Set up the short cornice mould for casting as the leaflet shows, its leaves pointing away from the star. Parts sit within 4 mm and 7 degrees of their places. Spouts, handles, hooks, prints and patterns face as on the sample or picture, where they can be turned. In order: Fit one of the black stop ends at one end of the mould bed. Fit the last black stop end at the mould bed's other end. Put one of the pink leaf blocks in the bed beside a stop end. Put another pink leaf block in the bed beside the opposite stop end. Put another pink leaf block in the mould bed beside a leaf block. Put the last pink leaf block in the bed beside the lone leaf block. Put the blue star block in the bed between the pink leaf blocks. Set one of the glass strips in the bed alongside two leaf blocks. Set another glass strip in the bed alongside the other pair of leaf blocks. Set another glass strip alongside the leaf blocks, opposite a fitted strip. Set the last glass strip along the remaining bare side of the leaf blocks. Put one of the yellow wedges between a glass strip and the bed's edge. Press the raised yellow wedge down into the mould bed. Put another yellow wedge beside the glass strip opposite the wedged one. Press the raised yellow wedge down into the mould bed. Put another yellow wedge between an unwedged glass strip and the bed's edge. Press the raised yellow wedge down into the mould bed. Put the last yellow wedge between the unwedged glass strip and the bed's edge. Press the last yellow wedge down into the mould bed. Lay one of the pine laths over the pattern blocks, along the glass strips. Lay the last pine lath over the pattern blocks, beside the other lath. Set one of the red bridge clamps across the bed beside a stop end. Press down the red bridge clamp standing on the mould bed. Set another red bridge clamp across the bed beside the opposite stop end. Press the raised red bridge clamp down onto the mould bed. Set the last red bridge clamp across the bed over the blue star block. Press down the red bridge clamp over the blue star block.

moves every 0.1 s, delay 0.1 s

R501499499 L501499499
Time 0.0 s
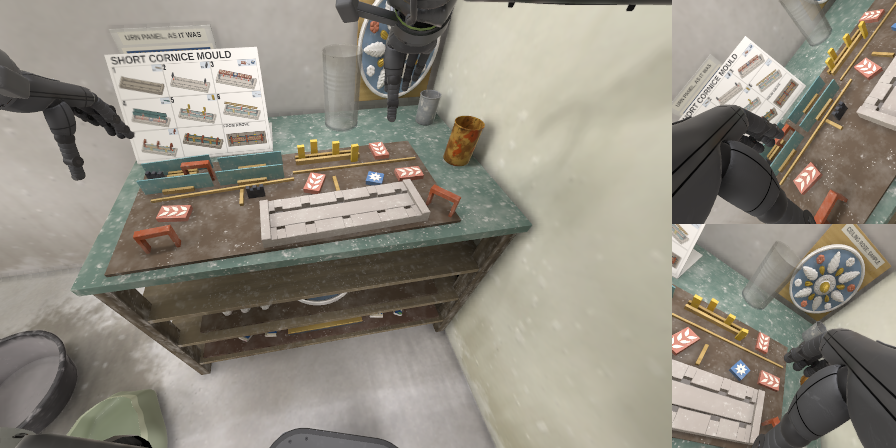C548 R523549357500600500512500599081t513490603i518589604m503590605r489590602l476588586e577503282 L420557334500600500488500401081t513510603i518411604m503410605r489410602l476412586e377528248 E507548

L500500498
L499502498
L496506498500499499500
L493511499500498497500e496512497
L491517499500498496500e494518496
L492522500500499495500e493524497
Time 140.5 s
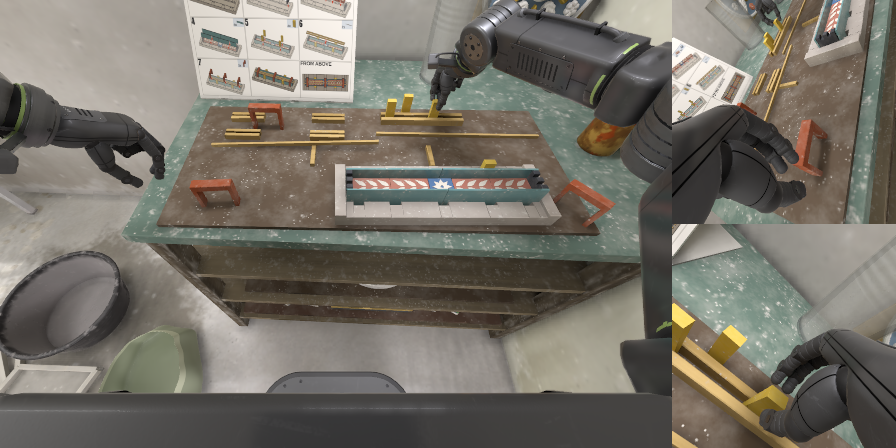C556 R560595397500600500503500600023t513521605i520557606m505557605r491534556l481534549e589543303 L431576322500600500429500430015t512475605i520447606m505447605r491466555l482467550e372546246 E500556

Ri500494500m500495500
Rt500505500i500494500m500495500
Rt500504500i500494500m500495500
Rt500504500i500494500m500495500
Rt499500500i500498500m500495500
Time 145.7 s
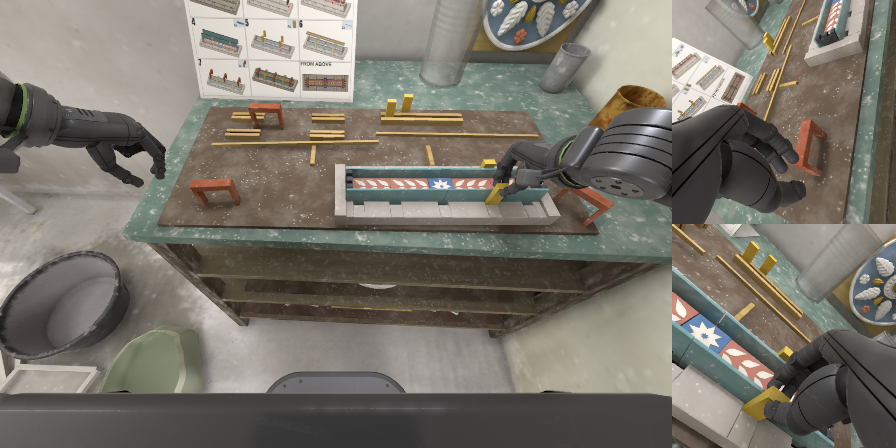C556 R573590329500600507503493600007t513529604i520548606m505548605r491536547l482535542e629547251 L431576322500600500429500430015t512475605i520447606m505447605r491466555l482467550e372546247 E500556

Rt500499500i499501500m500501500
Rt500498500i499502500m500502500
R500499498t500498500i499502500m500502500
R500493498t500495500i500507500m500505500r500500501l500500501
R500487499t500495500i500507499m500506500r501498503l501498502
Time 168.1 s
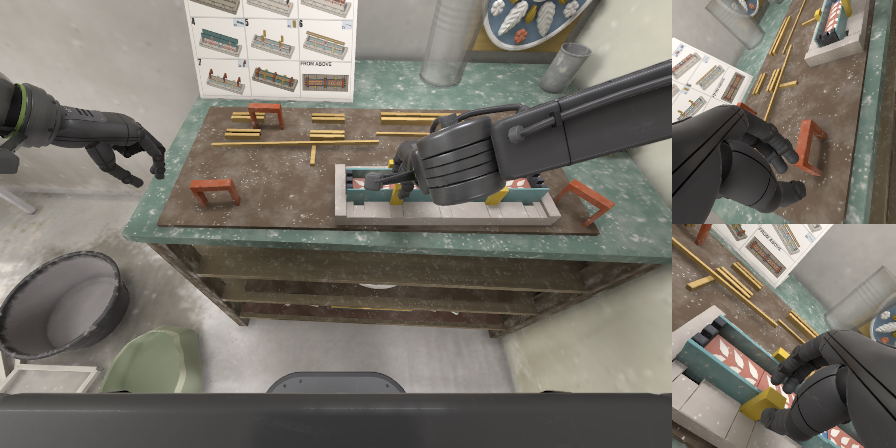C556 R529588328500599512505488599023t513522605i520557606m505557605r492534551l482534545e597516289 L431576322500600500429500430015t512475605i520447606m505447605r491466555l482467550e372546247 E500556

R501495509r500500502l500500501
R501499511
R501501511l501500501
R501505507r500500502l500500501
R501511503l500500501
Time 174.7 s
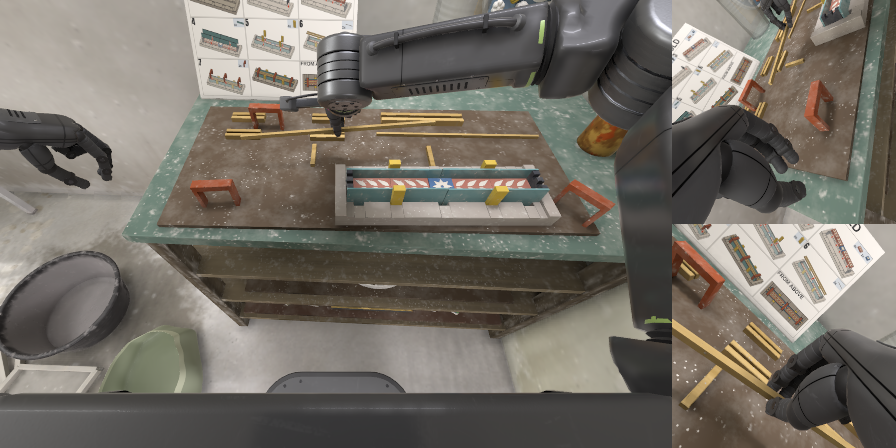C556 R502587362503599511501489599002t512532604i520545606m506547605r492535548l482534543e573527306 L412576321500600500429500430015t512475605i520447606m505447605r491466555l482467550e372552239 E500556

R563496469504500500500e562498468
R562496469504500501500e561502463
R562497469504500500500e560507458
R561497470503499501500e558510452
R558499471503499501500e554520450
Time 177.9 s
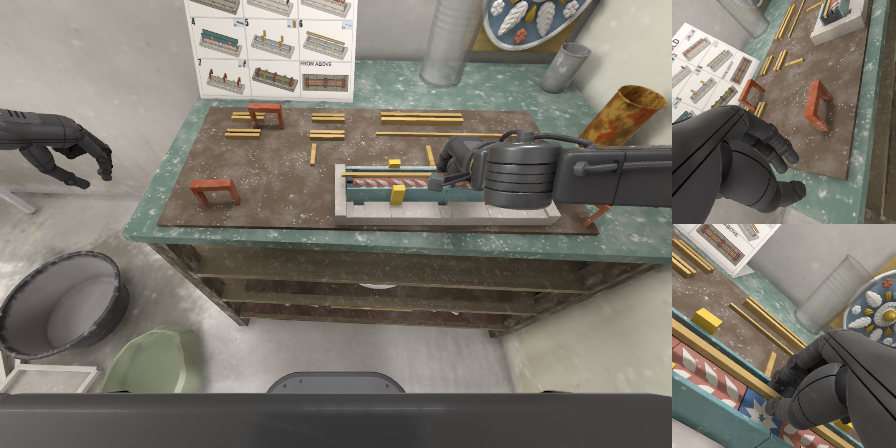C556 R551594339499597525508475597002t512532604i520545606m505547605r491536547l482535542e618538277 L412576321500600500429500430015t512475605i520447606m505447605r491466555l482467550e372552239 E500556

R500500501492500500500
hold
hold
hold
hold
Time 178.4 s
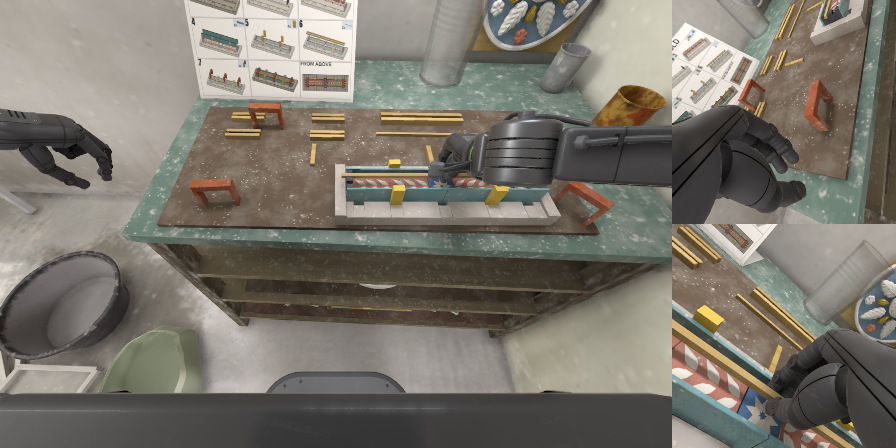C556 R551594339500599515508485598002t512532605i520545606m505546605r491536547l482535542e617536278 L412576321500600500429500430015t512475605i520447606m505447605r491466555l482467550e372552239 E500556

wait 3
R500500500
hold
hold
R500501499t501507498i499496499m500497499
Rt500501500i500501500m500501500
Rt500499500
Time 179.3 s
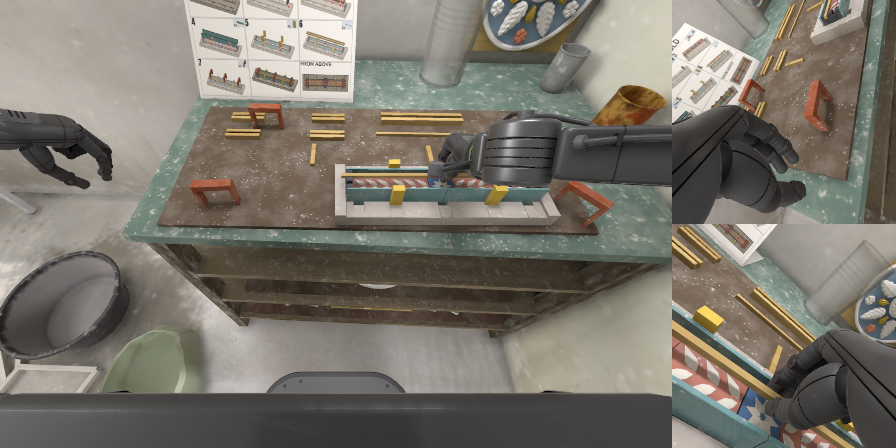C556 R551594339500599516508484598002t512531605i520545606m505546605r491536547l482535542e617536278 L412576321500600500429500430015t512475605i520447606m505447605r491466555l482467550e372552239 E500556

Rt500499500i500502500m500502500
Rt500498500i500502500m500503500
R501499499t500498500i500503500m500504501
R501493499t501496499i500507499m500507500r500498502l500499503
R500486500t501498499i500508499m500507501r500499503e499490498
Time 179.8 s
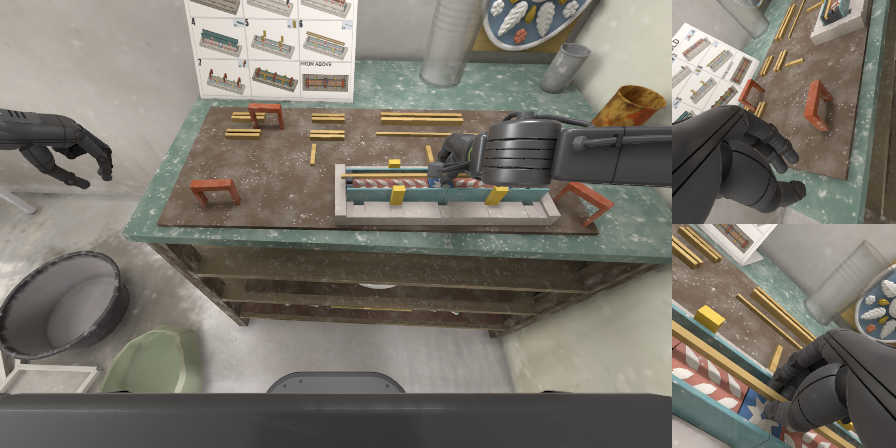C556 R551594339500599516508485598007t512528605i520547606m505547604r491536547l482535542e617536278 L412576321500600500429500430015t512475605i520447606m505447605r491466555l482467550e372552239 E500556

R500481500r500498506l500498505
R500481499i500501500m500500501l500499503
R501487499i500498500m500498500r500500503
R501493499r500500502l501500501
Rr500500502l501500501
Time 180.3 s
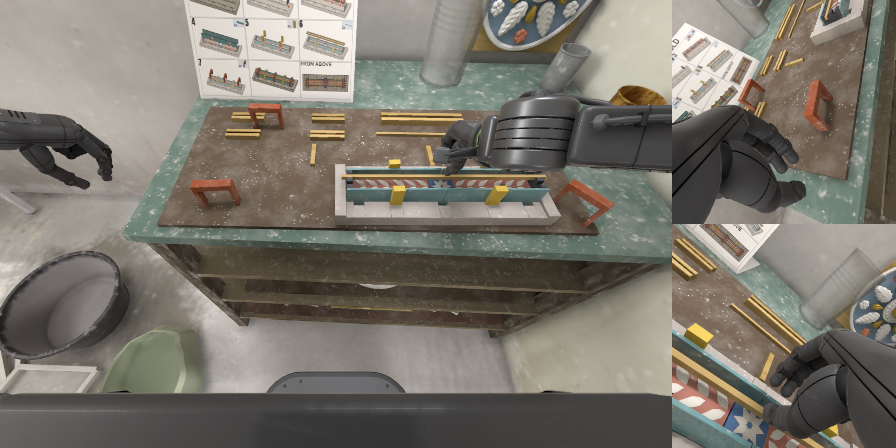C556 R551588339500599516508485598014t513527604i520553605m505553606r492534553l481533547e617533276 L412576321500600500429500430015t512475605i520447606m505447605r491466555l482467550e372552239 E500556

Rl501500501
Rl500500501
Rl500500502
hold
Rt500498500i500502500m500502500
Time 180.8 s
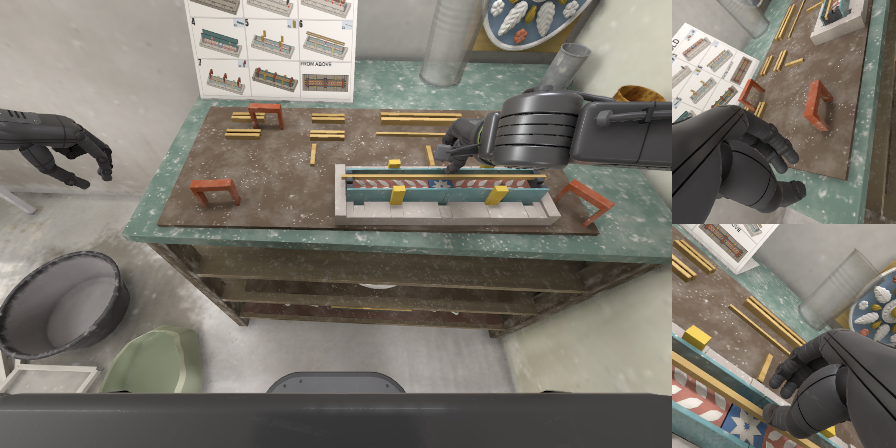C556 R551587339500599515508485598013t513526604i520552605m505552605r492534555l482533549e617533276 L412576321500600500429500430015t512475605i520447606m505447605r491466555l482467550e372552239 E500556

R504501506499500500500
R508503515498500500500
R514505529497499500500
R520507542496498500500
R525508550496498500500e491500512
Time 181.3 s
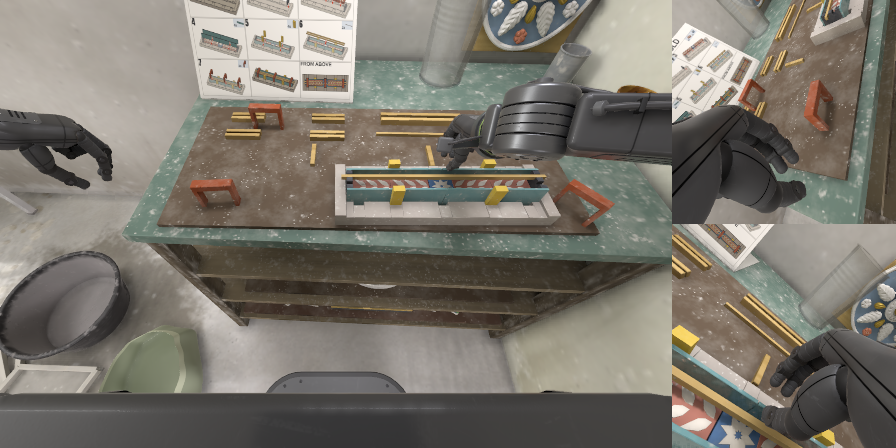C556 R553588344500599513508487599017t513525604i520554605m505554605r492534555l482533550e616533277 L412576321500600500429500430015t512475605i520447606m505447605r491466555l482467550e372552239 E500556

R527509554496498500500
R527509555496498500500
R527509555496498500500
R527511553496499499500
R525514550497499499500
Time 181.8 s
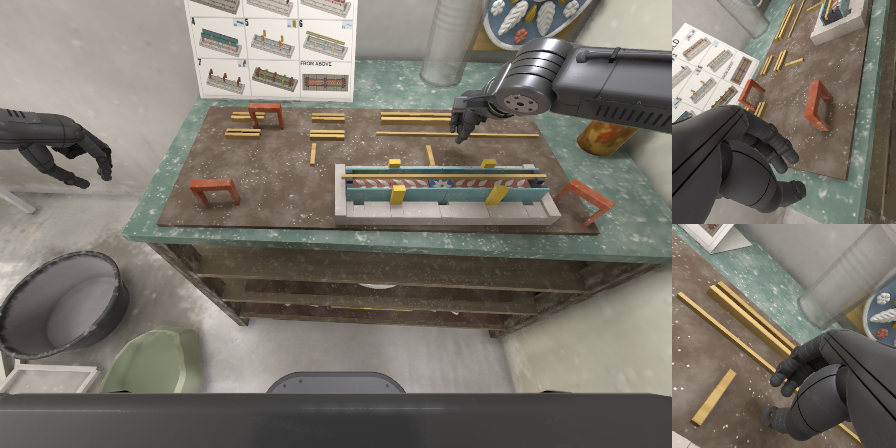C556 R564592367499600505504495600017t513525604i520554605m505554605r492534555l482533550e611534284 L412576321500600500429500430015t512475605i520447606m505447605r491466555l482467550e372552239 E500556

R520518539498499500500e480511523
R513520526499499500500e484509517
R508515514e491507509
R504508505
hold
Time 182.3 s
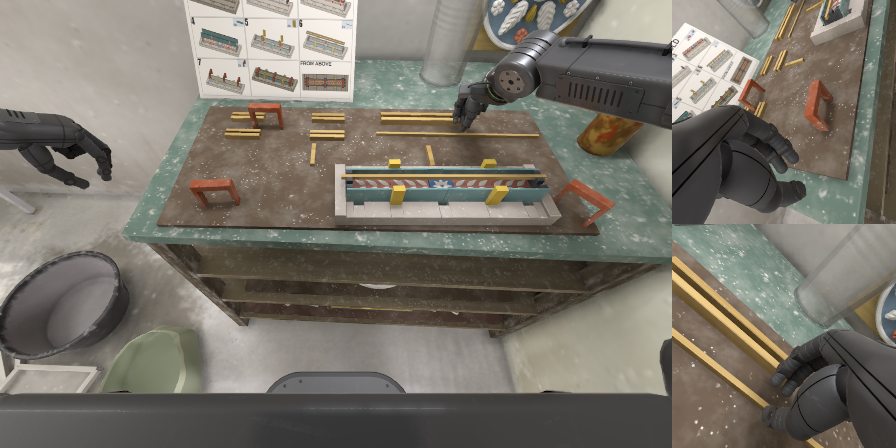C556 R571599382500600501503499600017t513525604i520554605m505554605r492534555l482533550e604538292 L412576321500600500429500430015t512475605i520447606m505447605r491466555l482467550e372552238 E500556

hold
R500506499
R501511500
R501514500499500500500
R501514499
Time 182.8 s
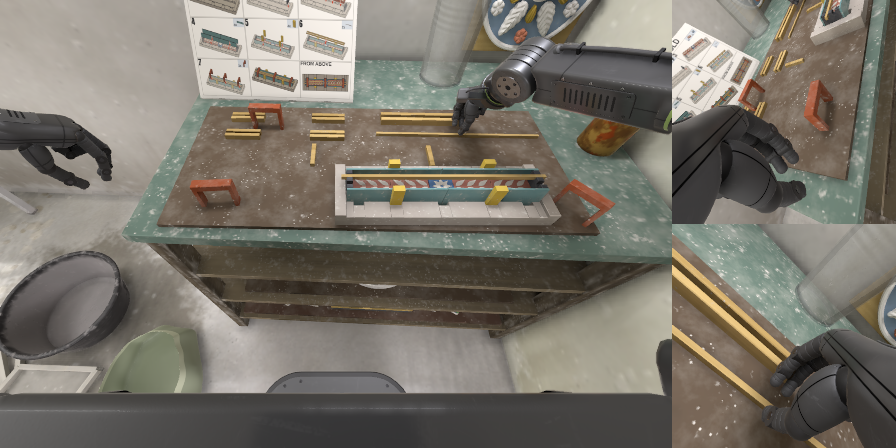C556 R572602383500600501503499600017t513525604i520554605m505554605r492534555l482533550e603539293 L412576321500600500429500430015t512475605i520447606m505447605r491466555l482467550e372552239 E500556

R500509499
hold
hold
hold
Rt500503500i500496500m500495500
hold
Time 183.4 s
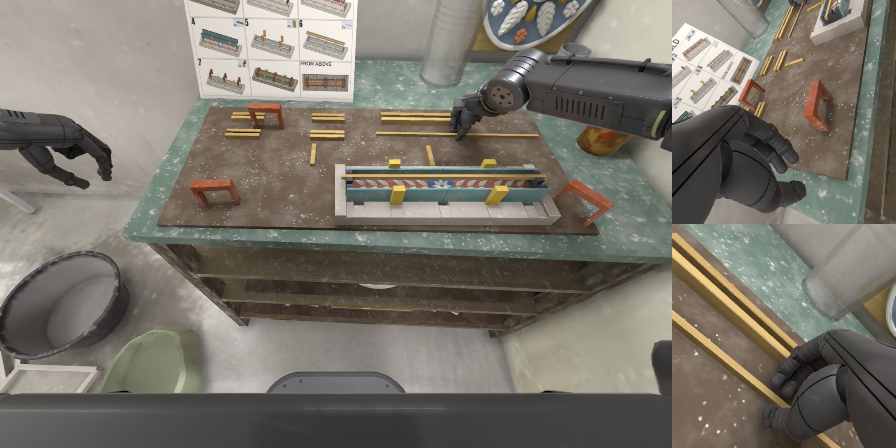C556 R572606383500600500503500600017t513525604i520554605m505554605r492534555l482533550e603541294 L412576321500600500429500430015t512475605i520447606m505447605r491466555l482467550e372552239 E500556

Rt500504500i500496500
Rt500503500i500495500m500495500
Rt500503500m500495500
Rt500504500i500495500m500495500
Rt500504500i500495500m500495500
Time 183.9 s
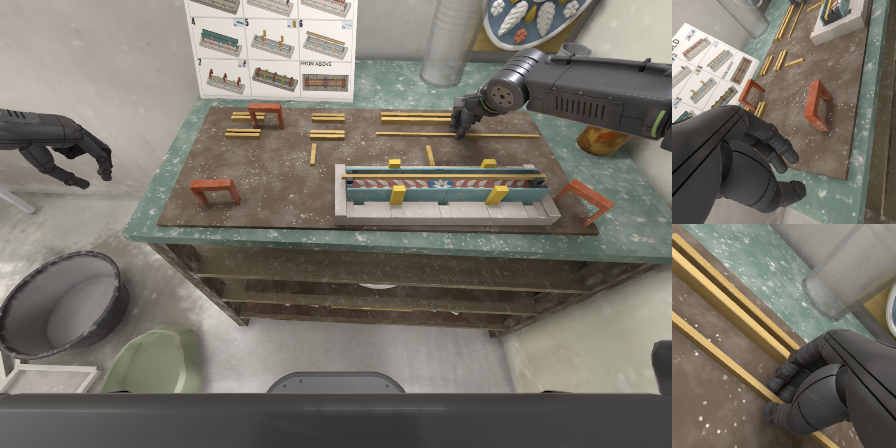C556 R572606383500600500503500600007t513528604i520548605m505547605r492534555l482533550e603541294 L412576321500600500429500430015t512475605i520447606m505447605r491466555l482467550e372552239 E500556

Rt500499500i500495500m501500500
Rt500504499i499499499m500498499
Rt501510497i499498498m500496497r500500498l500500498
Rt501515495i498496498m499494497l501500498
Ri499495498r500500497
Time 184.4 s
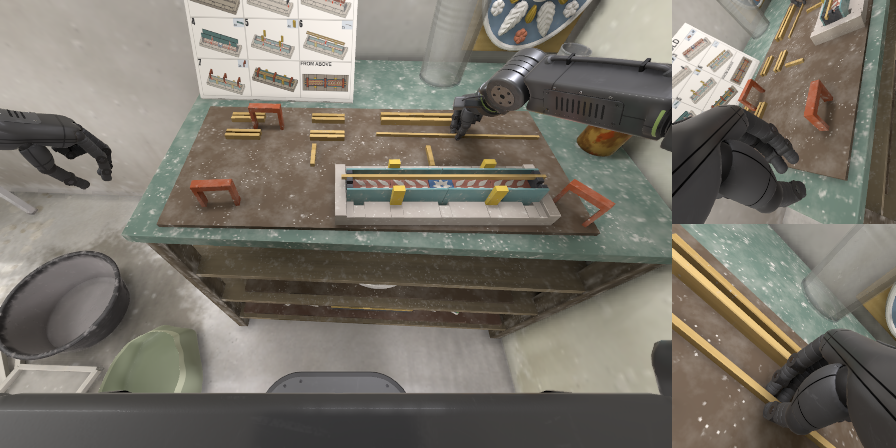C556 R572606383500600500503500600004t513529605i520545605m505545605r492534555l482533550e603541294 L412576321500600500429500430015t512475605i520447606m505447605r491466555l482467550e372552239 E500556

R501494499m500494497l501500498
R501484499i499494498r500500498
R499469495501500500500m500493497r500500498l500500498
R495457487502500500500r500500498l500500498e508479488
R489456474504500500500
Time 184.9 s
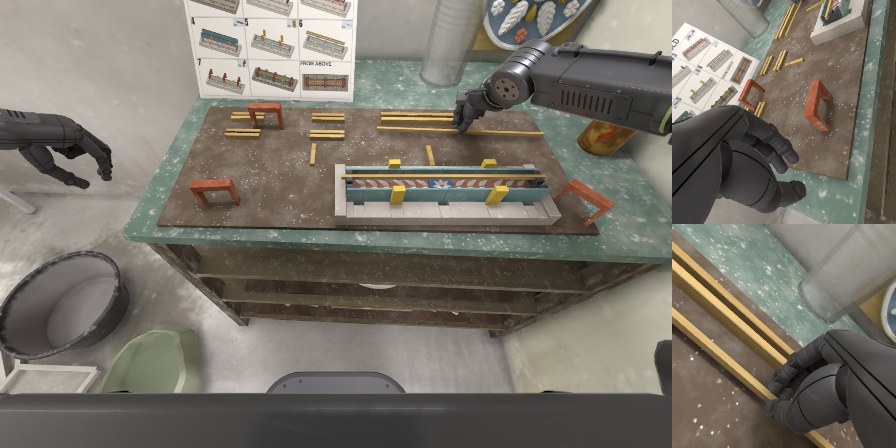C556 R572601383500600500503500600002t513530604i520545605m506544605r492534552l482533547e604539293 L412576321500600500429500430015t512475605i520447606m505447605r491466555l482467550e371552238 E500556

R483466458505500500500r500500498l500500498
R478478447506499500500
R476486441507499500500
R475489439507499500500r500501498l500501499
R474491439507499500500e518500475
